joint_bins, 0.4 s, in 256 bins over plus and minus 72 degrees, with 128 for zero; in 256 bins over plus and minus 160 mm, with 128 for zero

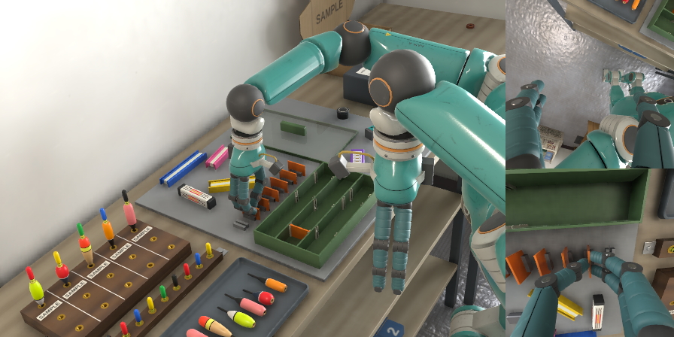R joints 133 40 -87 76 104 -82 -7, 586 3 821, 4 6 -100, 34 94 7, 0, tips 0 -8 145, 12 7 146, -12 7 146. L joints 84 138 -9 119 -34 108 -53, 267 337 1058, 0 0 -100, 0 -100 0, 126, tips 0 75 145, 12 -74 147, -12 -74 147. Torso joints 292. Base. Camera 220 986 1626, 28 -78 -56, -96 -28 -9

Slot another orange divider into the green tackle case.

131 129 129 128 131 125 128 0 128 129 129 128 127 129 128 127 129 128 128 128 128 128 128 128 255 128 128 128 128 128 128 128 128 128 128 128 128 128
